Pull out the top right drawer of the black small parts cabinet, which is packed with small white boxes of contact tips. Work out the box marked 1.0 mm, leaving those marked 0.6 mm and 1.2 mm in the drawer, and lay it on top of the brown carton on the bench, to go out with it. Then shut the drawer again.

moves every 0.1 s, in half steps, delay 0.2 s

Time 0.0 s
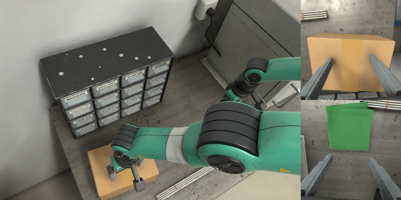C558 R590684356500600500413500451080e629580336 L500684297500600500413500451080e537576283

hold
L500500504
L495500518504498504500
L488498541508498508500
L478496575515496515500e529524516
L472490607521496519500e545540519
L476482633529494522500e559552520
L483472651535494522500e565552520
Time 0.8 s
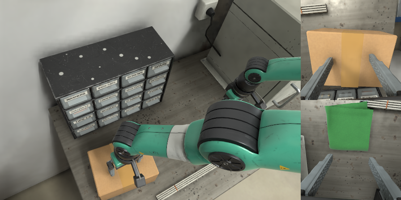C558 R590684356500600500413500451080e629580336 L498684303495600504413498450080e540579285

Re498498502 L495460658539496522500e569552516
L507454655539496520500e569550512
L516450639537498516500
L521454615533498512500
L519462583526500508500
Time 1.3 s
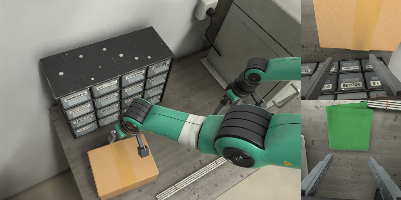C558 R590684356500600500413500451080e629580336 L496678331481595525416497447080e552588288

L515474551
hold
hold
hold
hold
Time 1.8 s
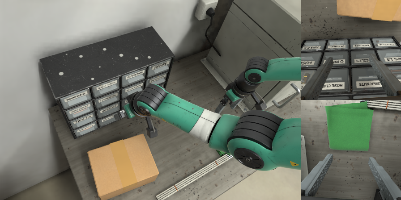C558 R590684356500600500413500451080e629580336 L499672345477590537416501446080e557591289

L504498504502500502497
L529482526510502509500
L557464549517504515494
L584446565525504520500
L598434570531506520497
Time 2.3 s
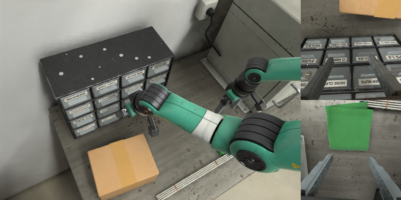C558 R590684356500600500413500451080e629580336 L502670348475588540415500447074e562594287

L604426568533506520500
L604422562533506518497
L603420558533506518500
L591424555531506516500
L559444558523506511500
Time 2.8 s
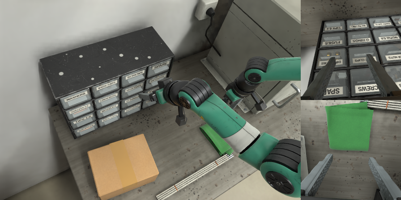C558 R590684356500600500413500451080e629580336 L521657360465575557414499449068e580603278

L522466561516504505500
L495484558
L483494549
L486498531
hold
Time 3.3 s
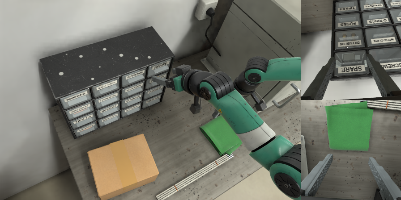C558 R590684356500600500413500451080e629580336 L526650371464567565413500451068e582603280

L498500506
L498498502500500500483
hold
hold
L500500500
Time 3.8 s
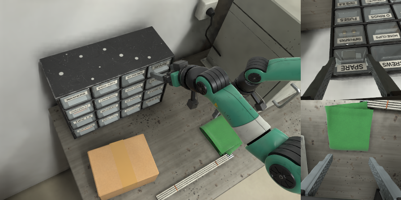C558 R590684356500600500413500451080e629580336 L525649373464567565413500451061e580602282

L500500500500500500492
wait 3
L505500490
L511500479
L520500463
L529500450
L536500438
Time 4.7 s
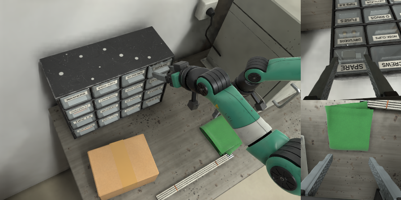C558 R590684356500600500413500451080e629580336 L526649371464567565413500451055e582603279

L540500428
L543502422
L543502422
L540502426
L538502432
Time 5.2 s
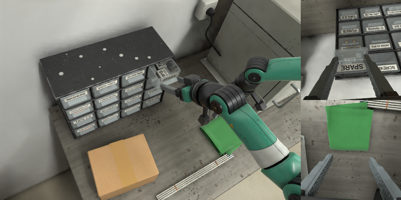C558 R590684356500600500413500451080e629580336 L534649357464566565413500451055e590606267

L531502444
L525502455
L516502471
hold
hold
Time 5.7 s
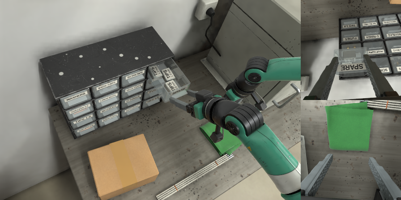C558 R590684356500600500413500451080e629580336 L540649347464566565413500451055e597606257

hold
hold
L500502500500500500510
L500502500500500500507
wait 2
L500494500
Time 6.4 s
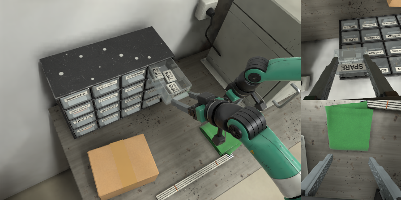C558 R590684356500600500413500451080e629580336 L540650346464567565413500451065e598606256

L502474498504500502500
L502448494510500507500
L504430494514500509500
L502426498515500509484
L493438516
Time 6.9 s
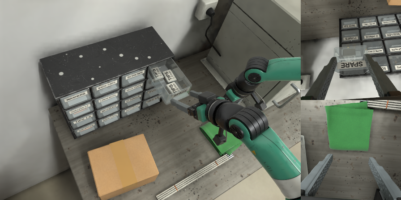C558 R590684356500600500413500451080e629580336 L540645346463564567413500451062e599606254

L482456537508500504464
L470476560
L464490574502500500475
L459498582
L459500580
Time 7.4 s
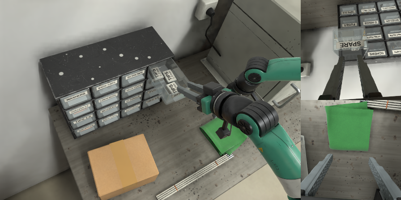C558 R590684356500600500413500451080e629580336 L538636351460559571413500451018e596606259

L470500558
hold
L495500514
hold
L500500502
